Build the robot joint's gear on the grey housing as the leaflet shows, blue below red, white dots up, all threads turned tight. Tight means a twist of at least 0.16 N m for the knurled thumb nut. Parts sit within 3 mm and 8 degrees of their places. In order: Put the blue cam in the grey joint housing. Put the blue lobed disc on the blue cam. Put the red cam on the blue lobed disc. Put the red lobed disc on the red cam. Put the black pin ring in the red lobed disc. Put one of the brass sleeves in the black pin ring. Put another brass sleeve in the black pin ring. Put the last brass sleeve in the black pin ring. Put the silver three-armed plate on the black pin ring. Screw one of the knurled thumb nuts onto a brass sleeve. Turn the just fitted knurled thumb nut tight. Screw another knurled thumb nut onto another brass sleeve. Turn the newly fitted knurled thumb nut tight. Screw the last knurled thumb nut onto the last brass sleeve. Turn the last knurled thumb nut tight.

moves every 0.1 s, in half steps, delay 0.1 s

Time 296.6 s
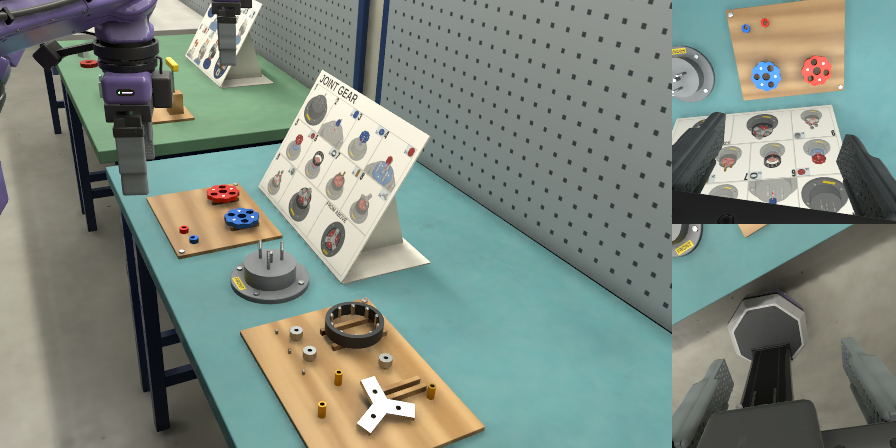C529 R445585429500600500519500402094e404541356 L454577542500600500481500598094e374540557

hold
B503500506
B511500520
L500500502 B522501539
R505502506 B531502555
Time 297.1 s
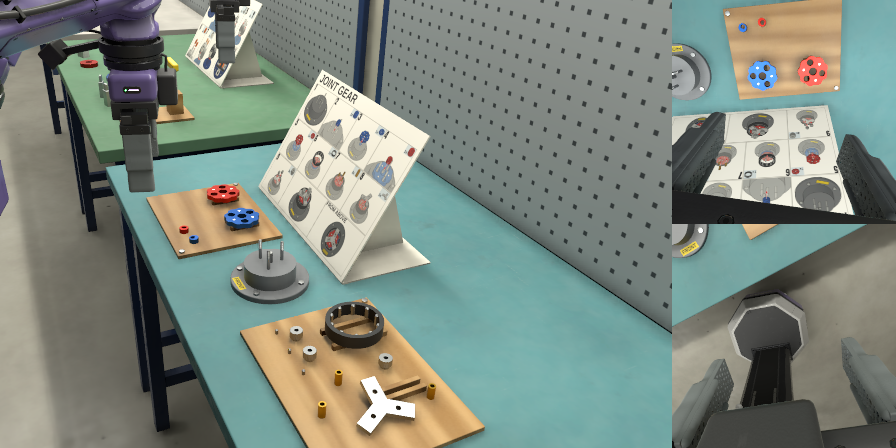C529 R446585431500600500520500402094e408541357 L453576543500600500480500598094e373540558

B537502564
L503504508 B537502564
B534502558
B526501546
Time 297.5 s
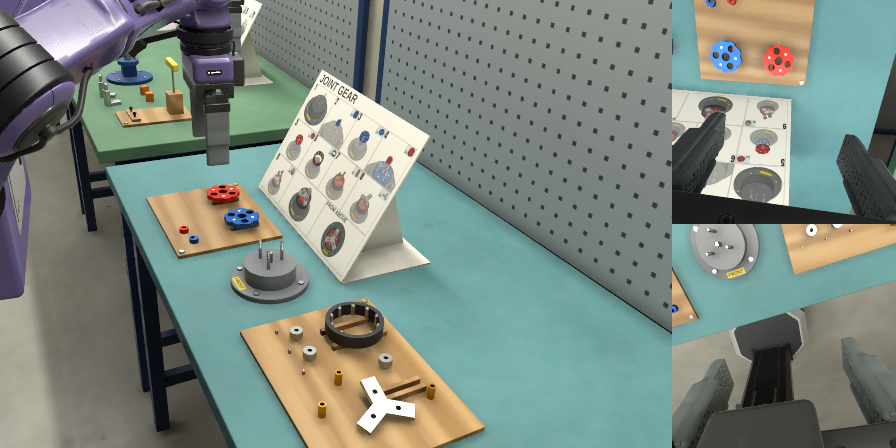C529 R464586456500600500538500408094e435541373 L450577568500600500462500592094e368540565

B515501527
L496498494
R497498492 L499496492
hold
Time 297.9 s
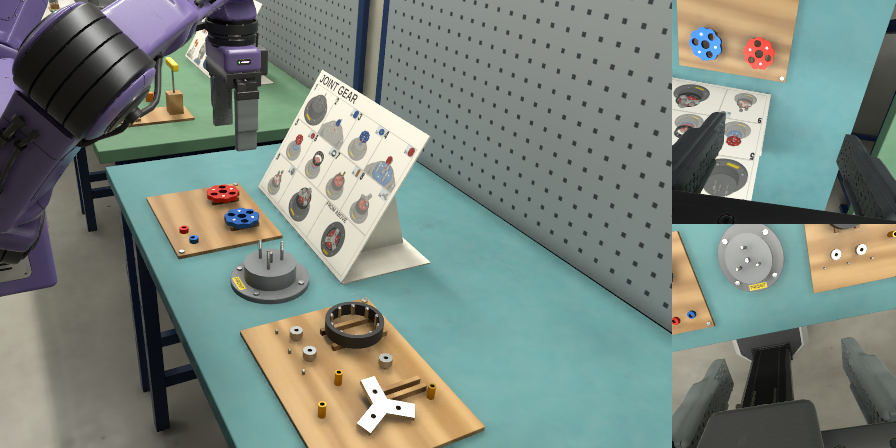C529 R468585466500600500545500410094e449541384 L446577577500600500455500590094e364540569

hold
hold
hold
hold
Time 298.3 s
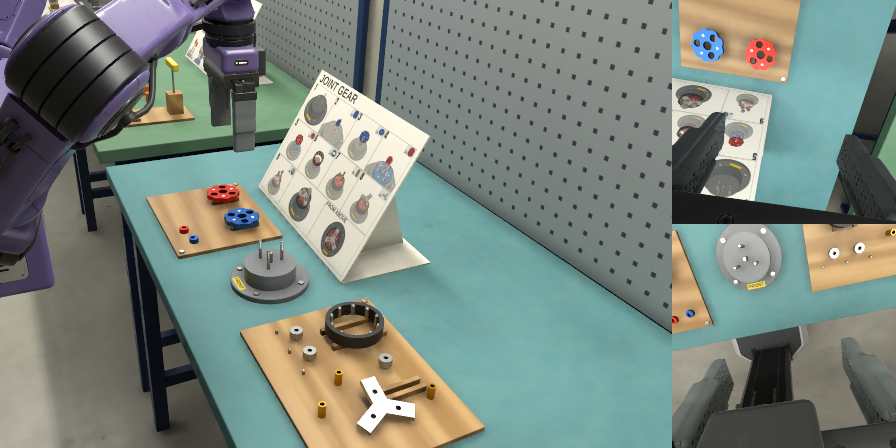C529 R468585465500600500544500410094e449541383 L447577576500600500456500590094e365539569

hold
hold
hold
hold
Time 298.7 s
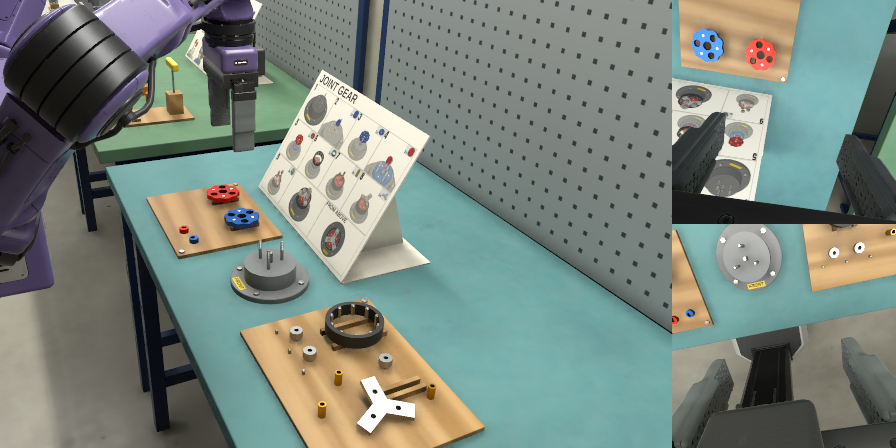C529 R468585464500600500544500410094e449541383 L446577576500600500456500590094e365539569

hold
hold
hold
R507510487500506500500e509514489 L499514486500506500496
R514524473500512500500e516530473 L498534470500514500488
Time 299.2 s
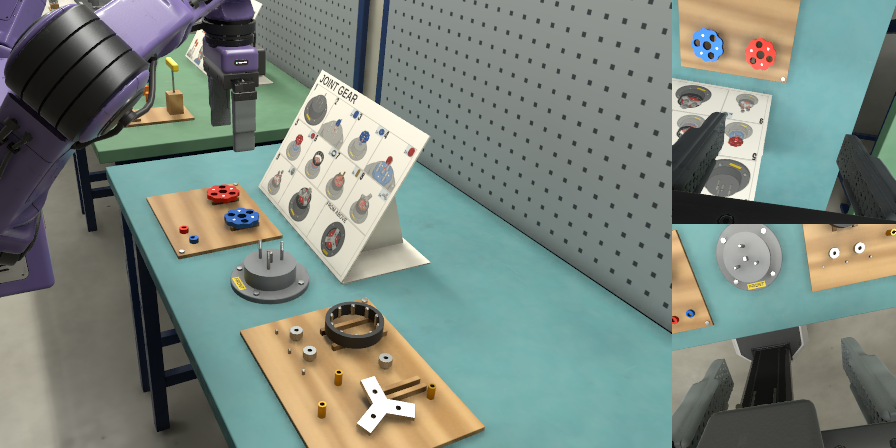C529 R468585464500600500544500410094e449541383 L446577576500600500456500590094e365539569

R528544452500520500500e518546453 L497562444500526500500
R538560433500528500500 L494582421500536500491
R547574416500536500500 L492600405500544500500
R550582408500540500500 L492608395500548500491
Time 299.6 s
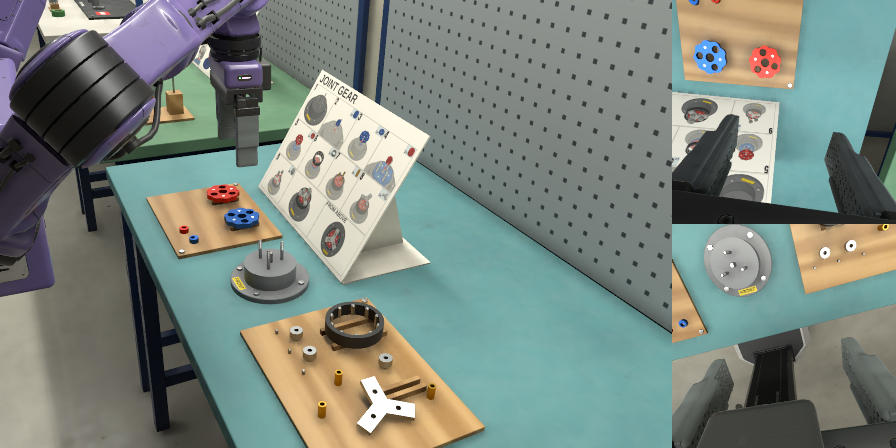C529 R471590459500600500537500407094e451546378 L446584570500600500465500594073e363541571

R552586404500542500500e500582420 L491612393500548500500e508528525
R552588404500542500500e500594424 L491614391498550500492e520528522
R554588402498542500500e496598427 L491614391498550500500e529530518
R554588402498542500500 L491616391498550500491e539528513
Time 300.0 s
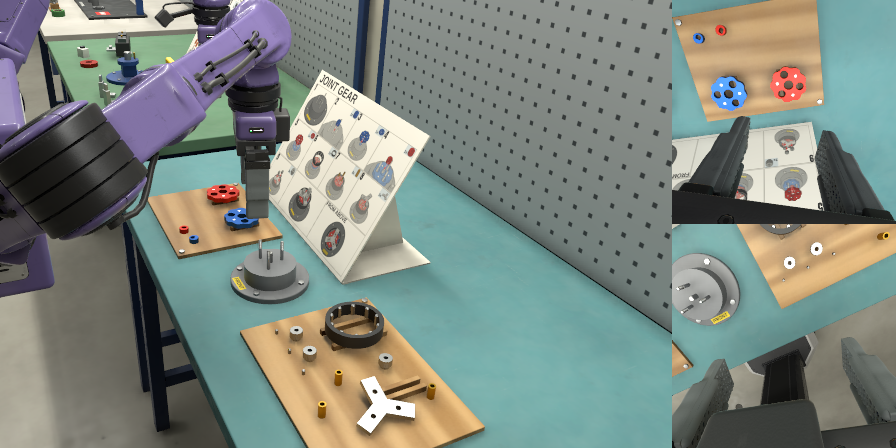C529 R478602445500600501517501401094e451558366 L445600554500600501489499599056e364545574

R554588402498542500500 L491614391500550500500e548526506
R552588402498542500500e481602442 L491614391498550500491e558526501
R552586404498542500500 L491614391498550500500e567528495
R550582408498540500500 L491616391498550500492e573530490
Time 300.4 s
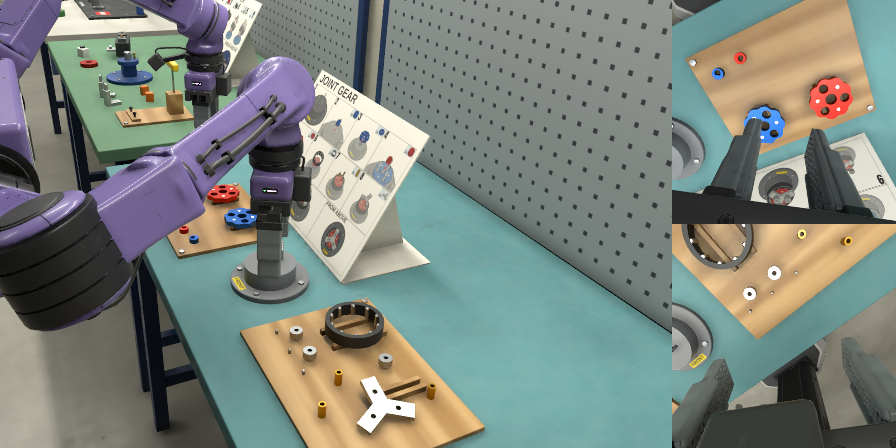C529 R487615431500600501495501400094e449572356 L444618538500600501515499599038e370548575

R543570421498534500500 L490616395498550500500e580532484
R533554438498528500500 L492614401498548498500e582536479
R521534460 L493608417498542498500e576538480
L493600437498534498500e568540481
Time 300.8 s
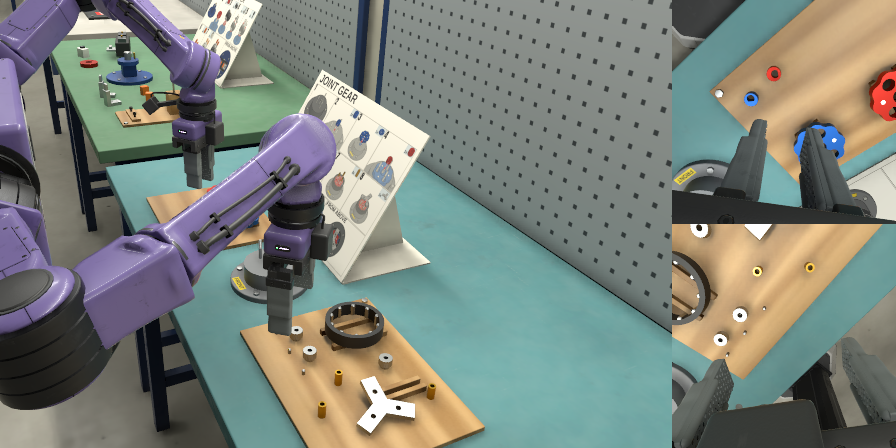C529 R493627418499600500476500403094e446585351 L443635522499600501540500592030e382553573

L495588457500526500500e555540486
L498574474500520500497
L499552486500512500497
hold
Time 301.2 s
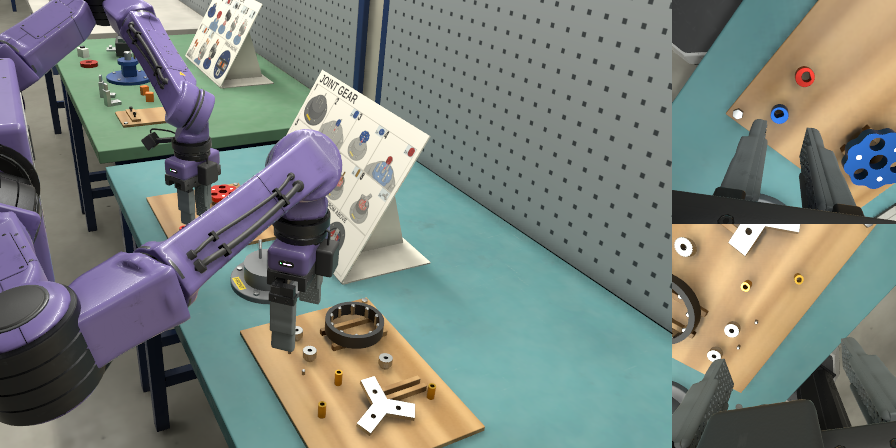C529 R495629416500600500472500404094e445588350 L442649514500600500554500584027e391559570

hold
hold
hold
hold
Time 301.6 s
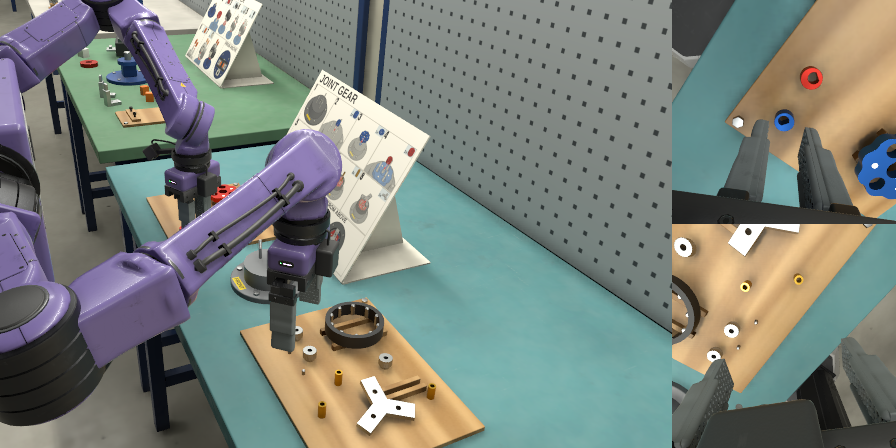C529 R495629415500600500472500404094e445588350 L442653513500600500556500583027e393560570

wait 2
L500510498500496500500
L500520498500494500500
L500530498
L500534498
L500528500
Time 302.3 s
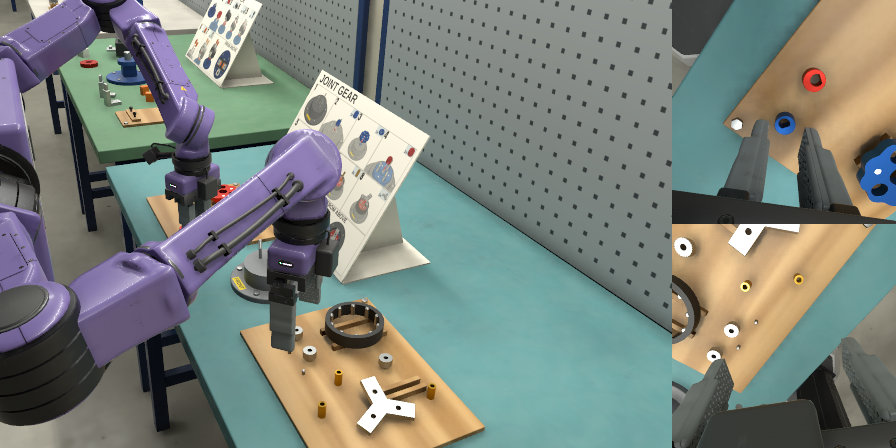C529 R495629415500600500472500404094e445588350 L442655513500600500555500584027e394561569

L500520500
L500512500
hold
hold
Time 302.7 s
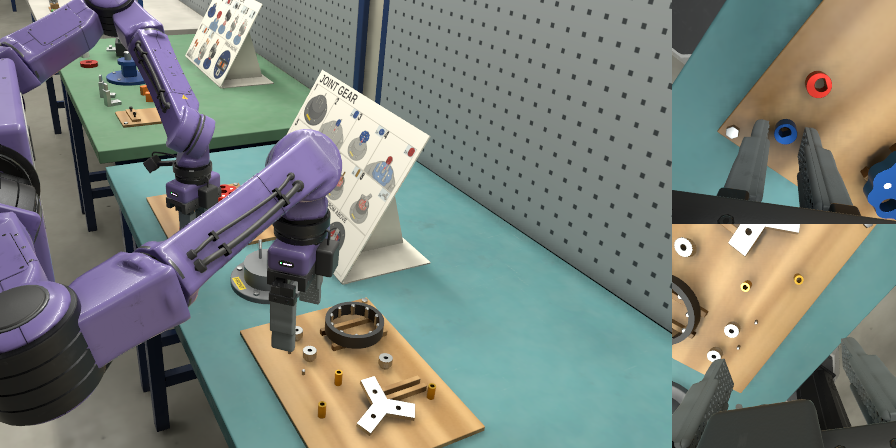C529 R495629416500600500473500404094e445588350 L442658512500600500554500584027e396562569

L500500500500498500486
hold
hold
L500500500500500500493
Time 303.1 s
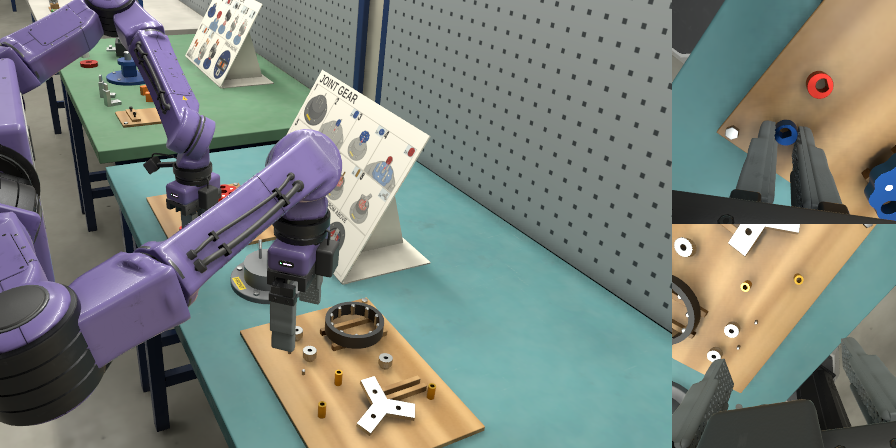C529 R495629416500600500473500404094e445588350 L442659512500600500554500584017e396563569

hold
L500500500500500500504
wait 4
L500484500
L500464500500502498500e483488509
L500432500500508498500
L500408500500516500500
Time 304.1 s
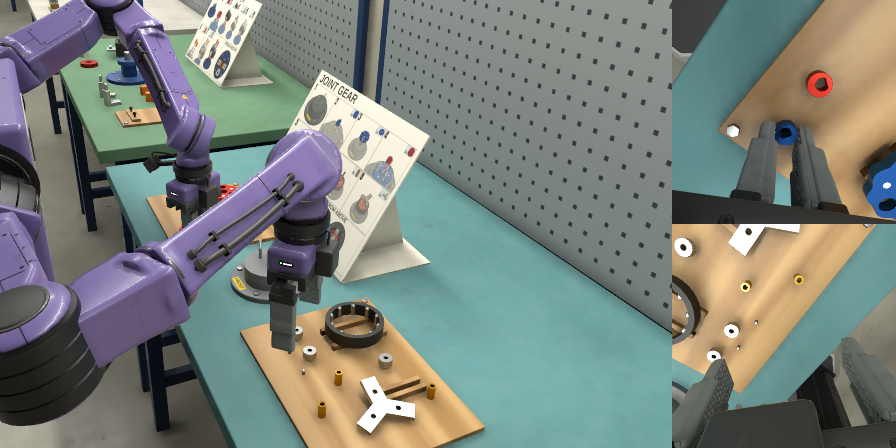C529 R495629416500600500473500404094e445588350 L442657512500600500553500585017e395562569

L508390495500526500500
L521386484500536502500e482470495
L549406462500554502500
L577434440500568502500
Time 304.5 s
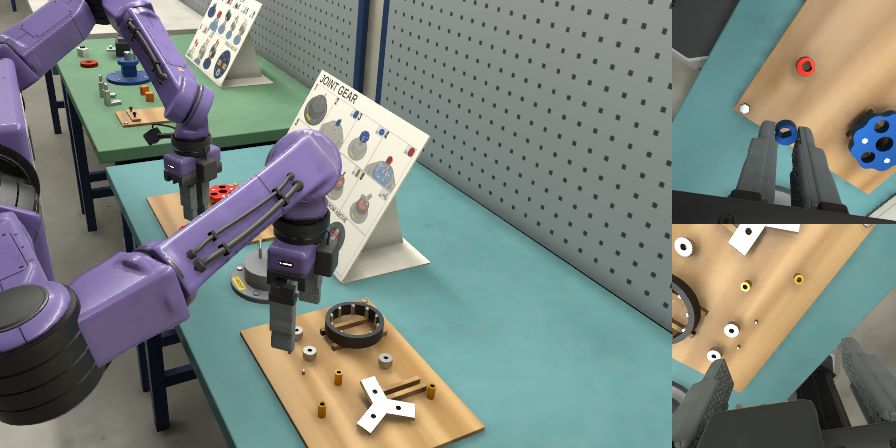C529 R495629416500600500473500404094e445588350 L443645512501600500560499580017e390556570

L600464424500580500500
L613484415500582500500e596546424
L618494411498582498500
L618500409498580498500
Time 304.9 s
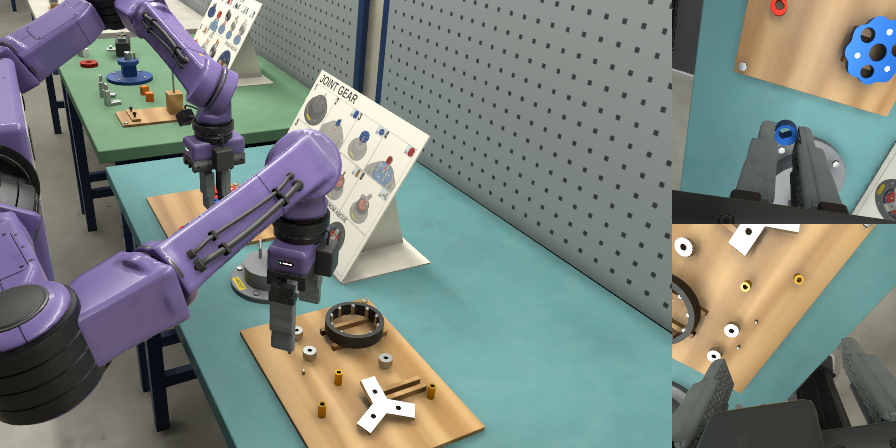C529 R495629416500600500473500404094e445588350 L453635504499600500583500555017e400559562

L611502413498576498500
L603504420498570498500e570560401
L581516438500554498500e553556420
L556526456500538498500
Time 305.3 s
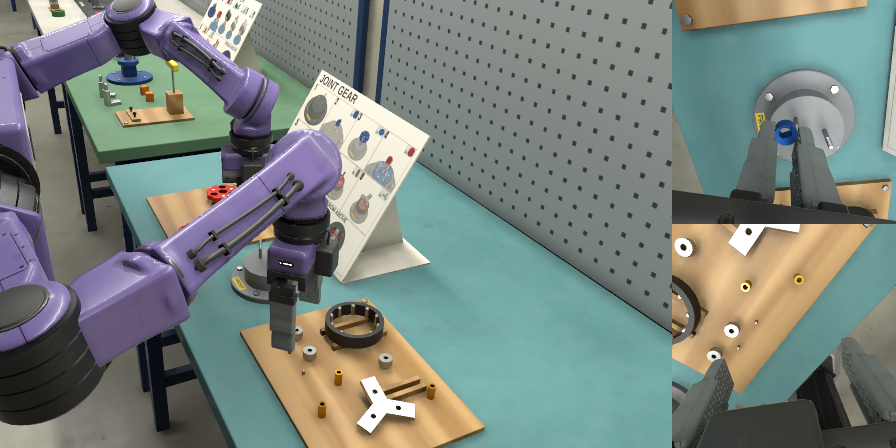C529 R495629416500600500472500404094e445588350 L473634490499600500599501513017e413567547

L530532478
L515528489
L504520496498504498500
hold
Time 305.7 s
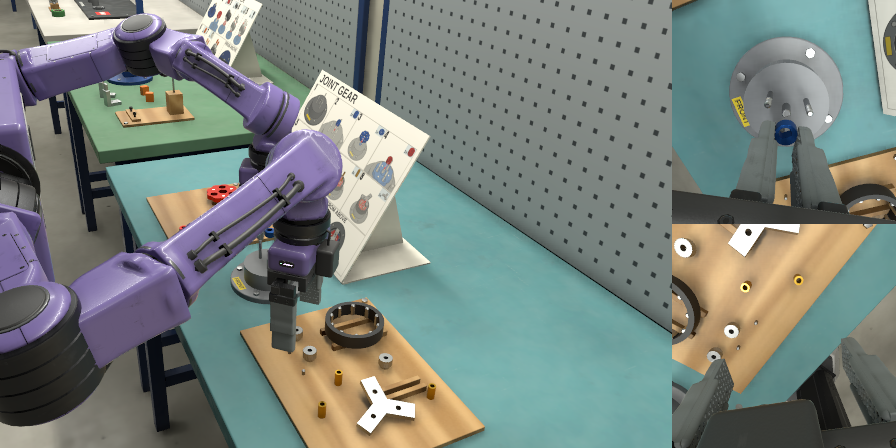C529 R495629415500600500473500404094e445588350 L479637484499600500600501497017e418573540

hold
hold
L500500502
hold
hold
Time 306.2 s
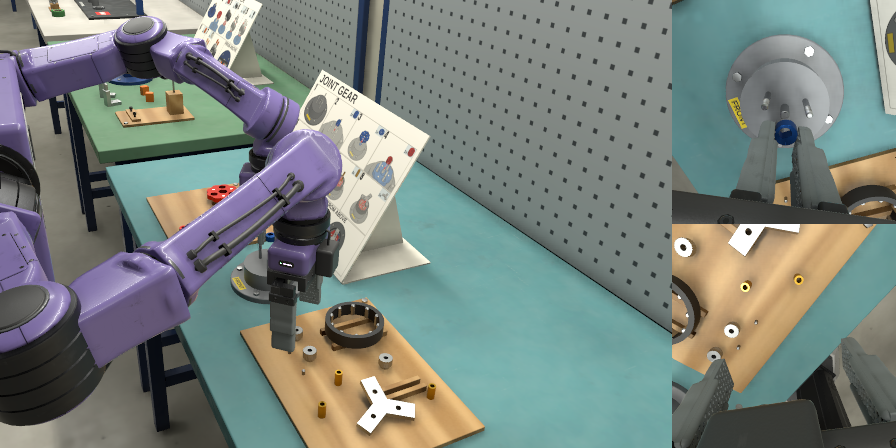C529 R495629415500600500473500404094e445588350 L480639484500600500600500496017e418574540

hold
L500514500
L500528498
L500538498
L500538500
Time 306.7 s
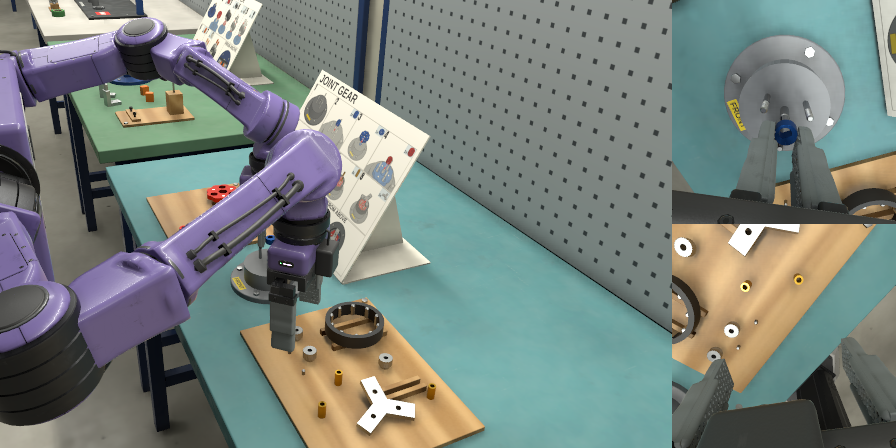C529 R495629415500600500472500404094e445588350 L480642484500600499600500496017e418575540

L500534500
L498532500
L498532500
L500534500e504520500
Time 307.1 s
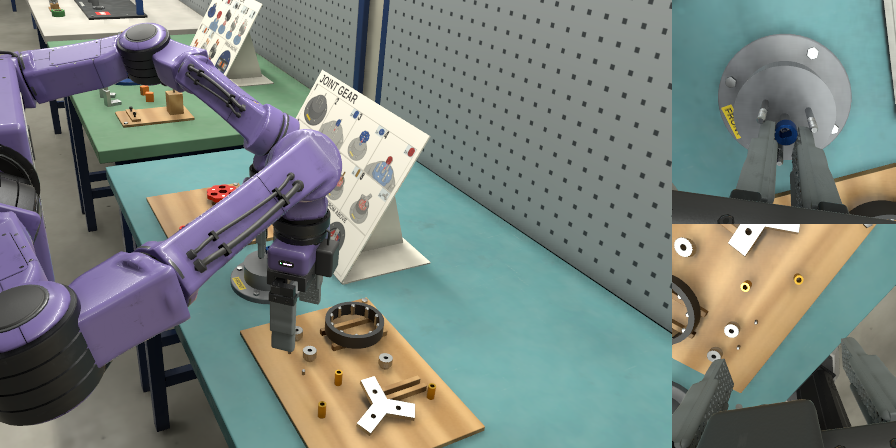C529 R495629415500600500472500404094e445588350 L480646484500600499600500496017e419577540

L500526500e504520502
L500516502
hold
hold
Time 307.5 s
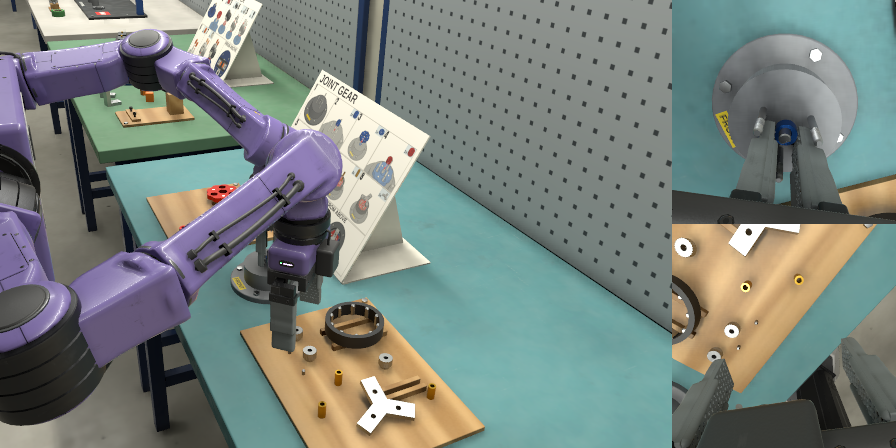C529 R495629416500600500473500404094e445588350 L480651484500600499600500496017e419580540

hold
hold
L500500500500500500510
L500500500500500500508
hold
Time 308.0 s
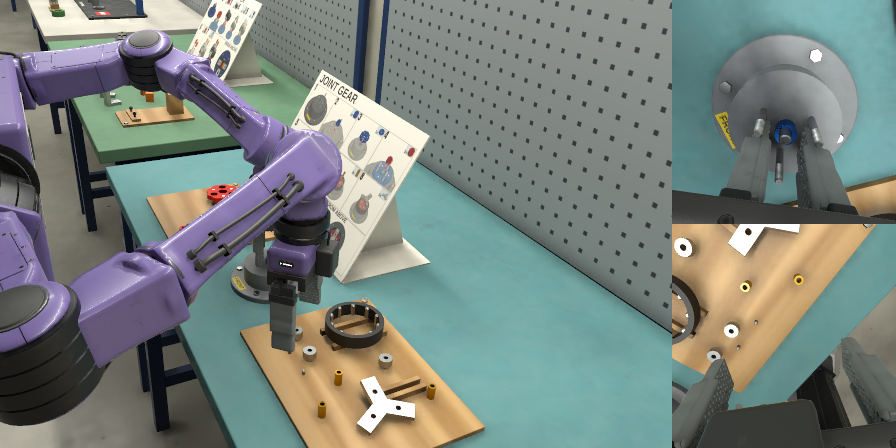C529 R495629415500600500473500404094e445588350 L480651484500600499600500496025e419580541

L500500500
L500488500
L500470500
L500444502
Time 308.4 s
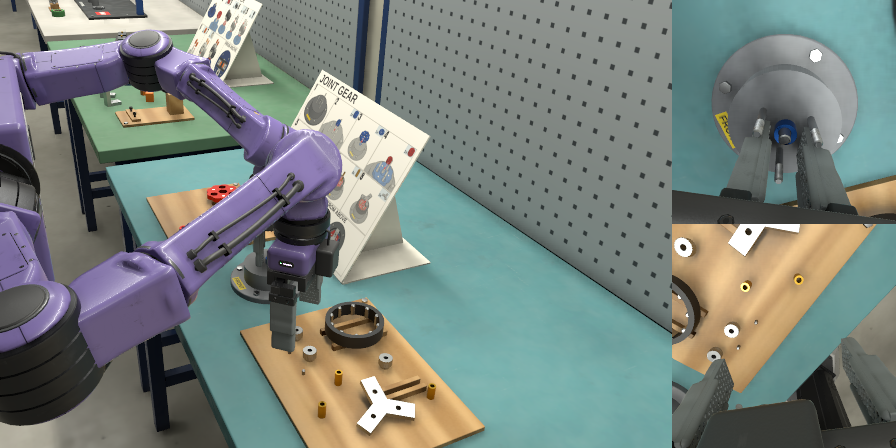C529 R495629415500600500473500404094e445588350 L480650484500600499600500496025e419580540

L498418506
L490416525500498500512e482456523
L475436560e469462556
L462466595502496500516e457476589
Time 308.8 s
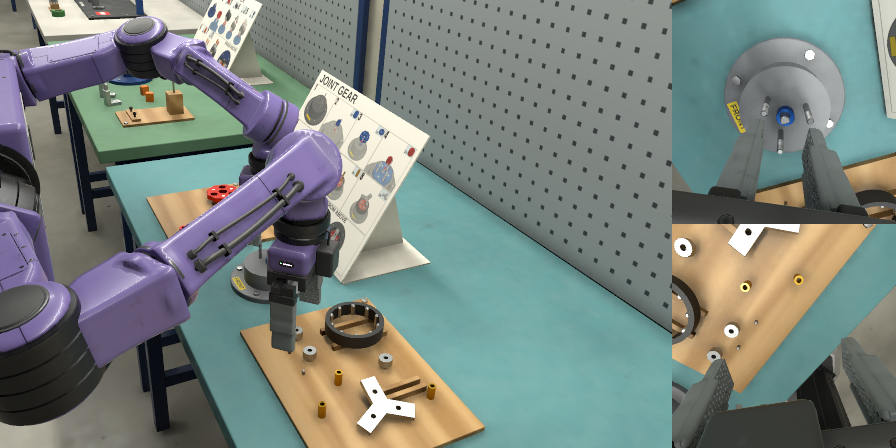C529 R495629415500600500473500404094e445588350 L479639486500600499600500496037e418574541

L452492623500494500500e445486610
L447506636500494500512e434494617
L442514642500494502500e427500614
L440518642500494502513e421506608
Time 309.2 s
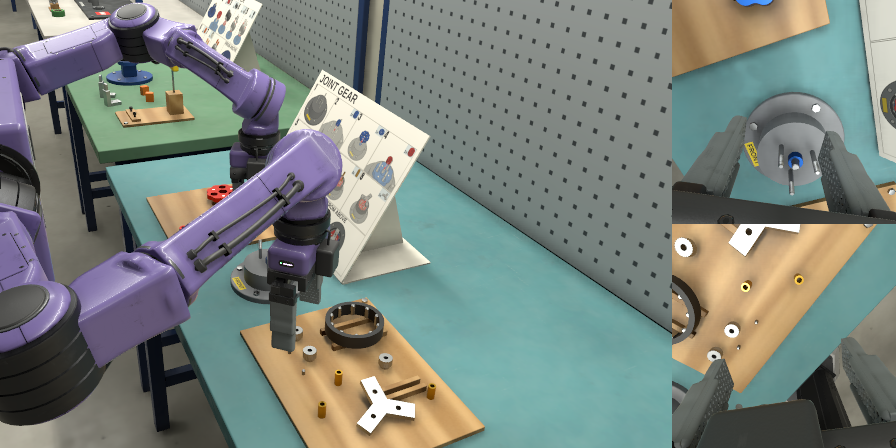C529 R495629416500600500473500404094e445588350 L473637503501600499600499499062e411571555

L440520642502494502500e416510602
L445528632500494502506e418516590
L455540613502494502500e432526573
L465554585e450528552
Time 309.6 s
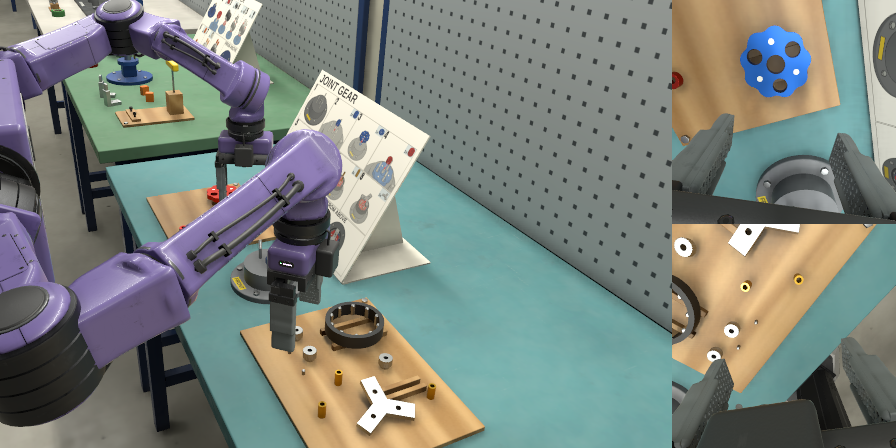C529 R495629416500600500472500404094e445588350 L464640523501600499600499502081e399572571

L477562556e469530534
L485554533500498500500e484526519
L493536515
hold
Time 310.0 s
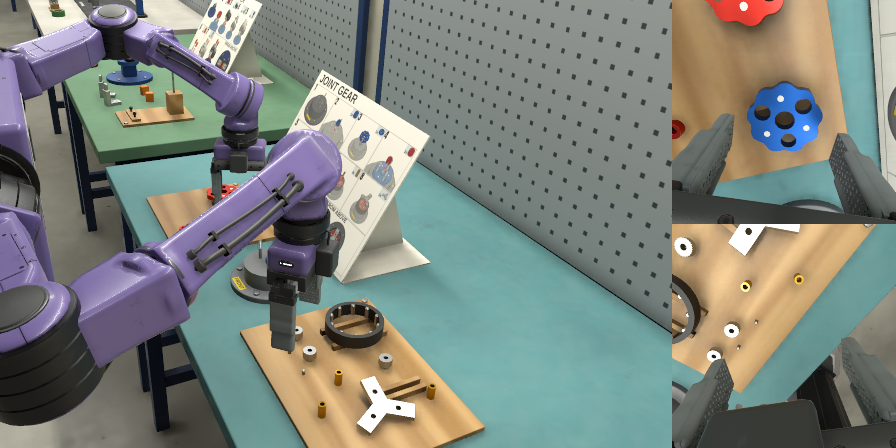C529 R495629416500600500472500404094e445588350 L461648532500600500600500504081e392577578

hold
hold
hold
L500510500
L502520500
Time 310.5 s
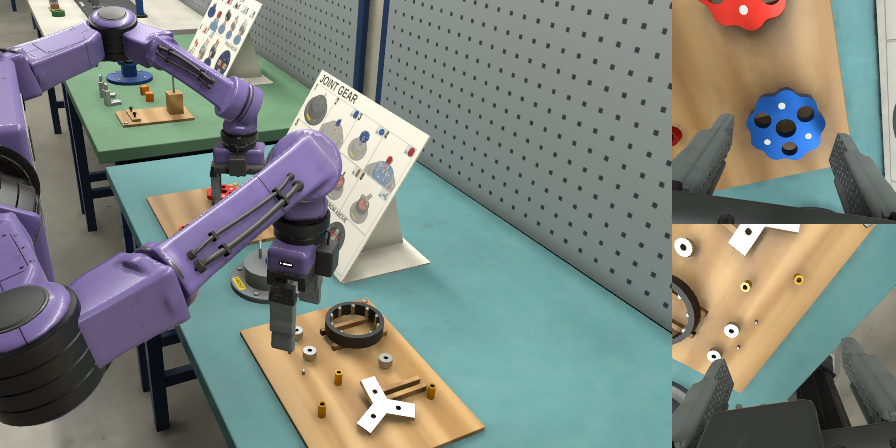C529 R495629415500600500472500404094e445588350 L460650533500600500600500504081e392578579

L502530500
L502534500
L500530500
L500520500
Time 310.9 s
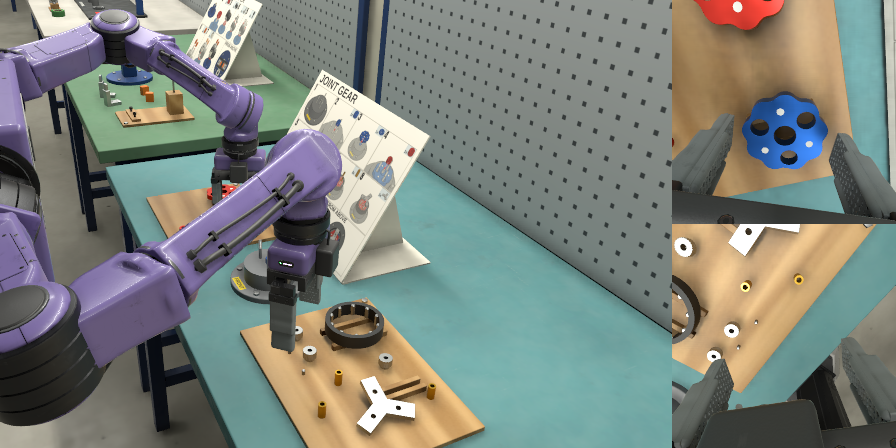C529 R495629416500600500473500404094e445588350 L461653533500600500600500504081e393579578

L500512500
hold
hold
L500500500502500500482
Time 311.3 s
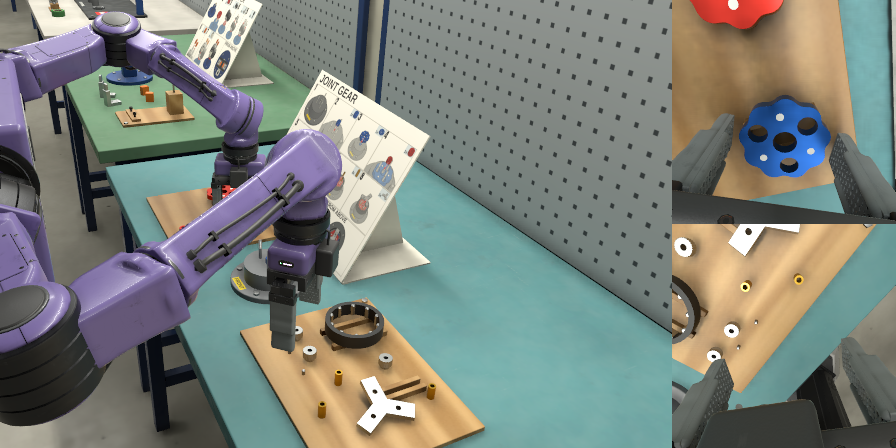C529 R495629416500600500473500404094e445588350 L461656533500600500600500504081e393580578

hold
hold
hold
hold
hold
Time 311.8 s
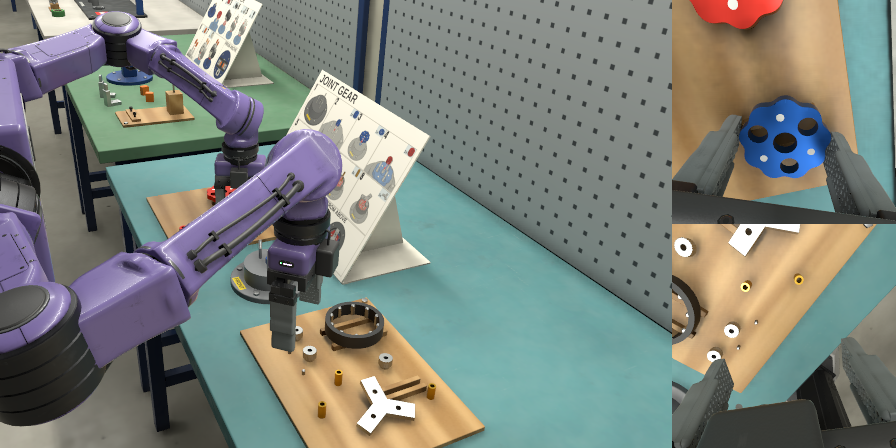C529 R495629416500600500472500404094e445588350 L461656533500600500600500504069e393580578

L498484500500500500490
L498464500e492486503
L500432500500504500500e488474503
L502408496500508500500e488462499
L510398475500516500500e505458484
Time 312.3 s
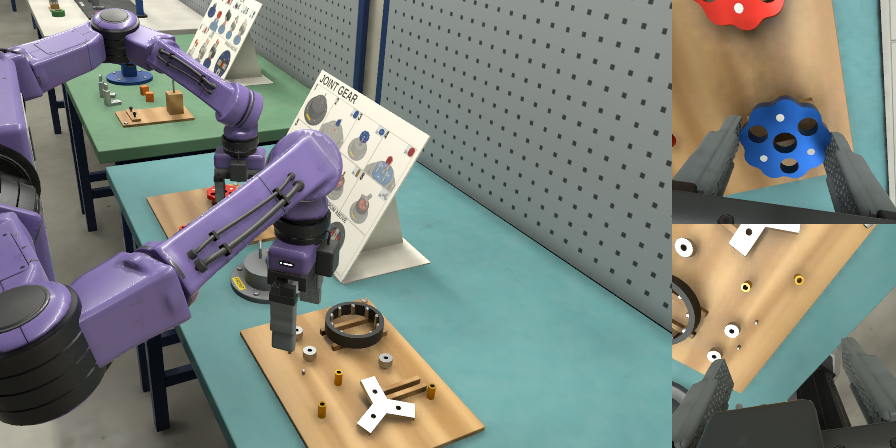C529 R495629416500600500473500404094e445588350 L461651533500600500600500503069e393579578

L520404447500522500500
L533432414500528502500
L545460389500530500500
L551484372500532500500e581498416
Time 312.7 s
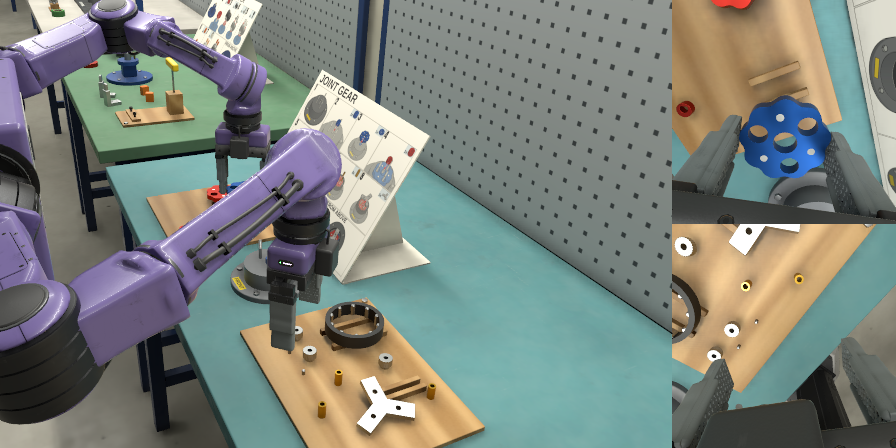C529 R495629416500600500473500404094e445588350 L464638525500600500600500492069e395573575

L553492364500532500500e582508408
L553496362498530500500
L553498364498530500500
L551500370498528498500
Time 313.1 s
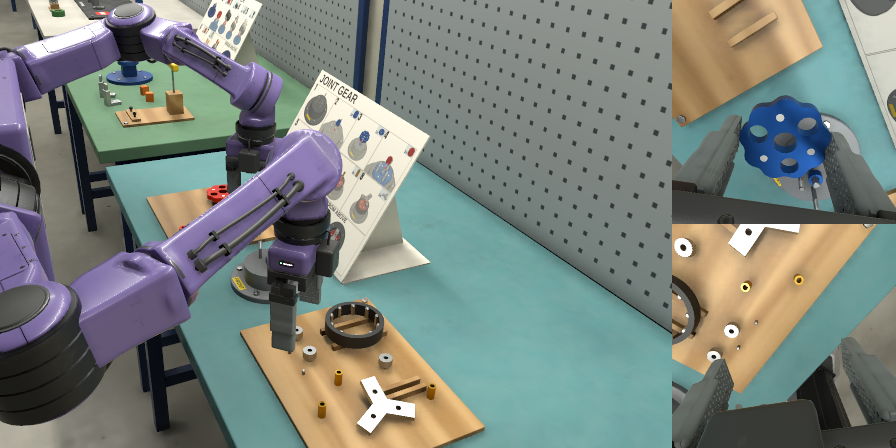C529 R495629416500600500472500404094e445588350 L472636506499600500597501476069e407572561

L546504381500526498500e554520398
L535516409500520498500
L523532438500514498500
L513546469
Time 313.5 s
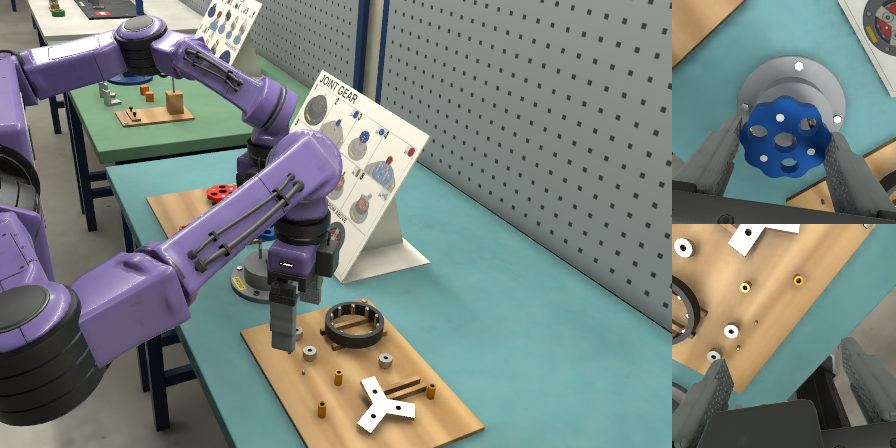C529 R495629415500600500473500404094e445588350 L479637488499600501593501464069e416575546

L505552486
L502546498
L500534500
hold
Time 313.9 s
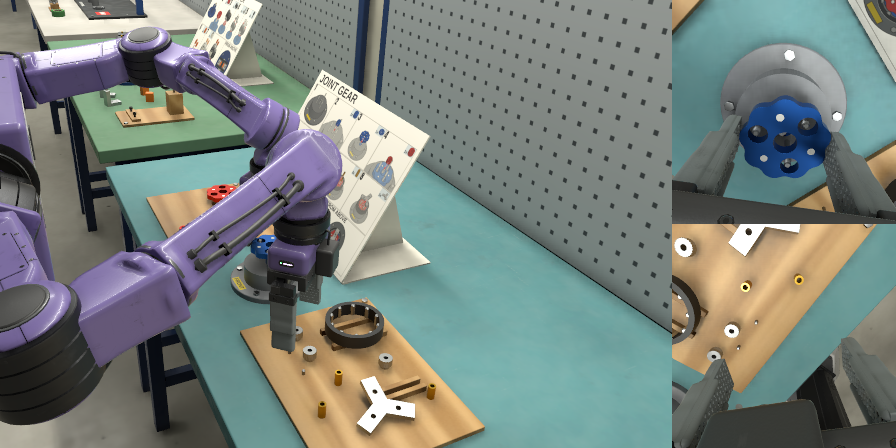C529 R495629416500600500473500404094e445588350 L480645486500600500592500462069e419579542

L498508500
hold
hold
L500500500
hold
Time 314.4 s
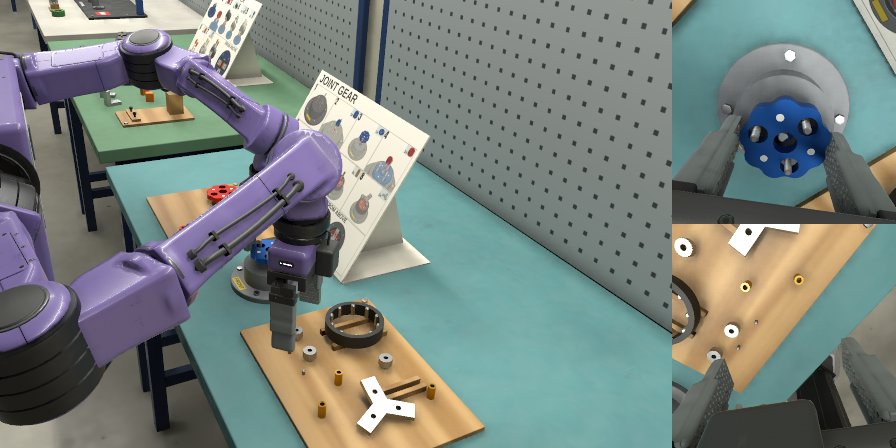C529 R495629416500600500473500404094e445588350 L480647486500600500592500462069e419580542

hold
L498504500504500498500
L498508498506500496500
L498510498508500497500
L498510498
L500506500
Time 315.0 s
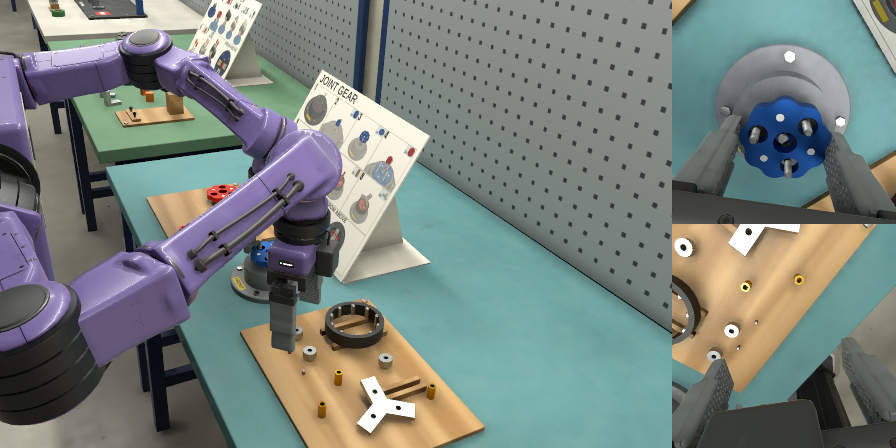C529 R495629416500600500472500404094e445588350 L480647486501600502592500462069e419580541

L502502504
L502502506
L501504508
L502504506498500500500
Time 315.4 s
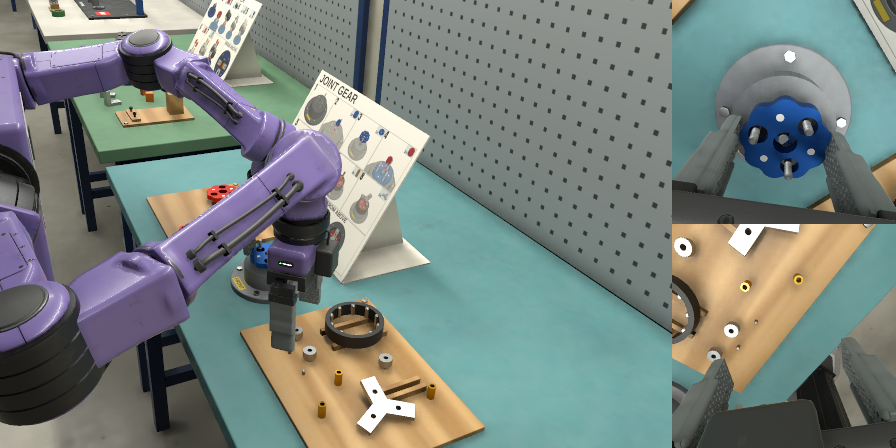C529 R495629415500600500473500404094e445588350 L479648485501600504592500462069e419580541

L502506504496500500500
L500504502494500502500
L500504500494500502500e499518510
Le500512506
